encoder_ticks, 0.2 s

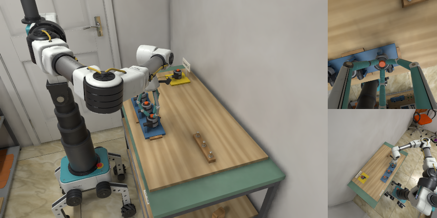R joints 87 68 -93 119 -97 83 7, 403 -254 111, 0 0 -100, -71 -71 0, 24, tips 0 -19 199, 16 9 199, -16 9 200. Torso joints 340. Base. Camera 211 -1129 782, 22 78 -59, 96 -30 -3
3033,2821,989,3403,948,2998,2123,24,0,-19,199,16,9,199,-16,9,200,340,0,0,2048

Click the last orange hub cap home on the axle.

3037,2821,993,3405,953,3004,2124,24,0,-18,199,16,9,199,-16,9,200,340,0,0,2048
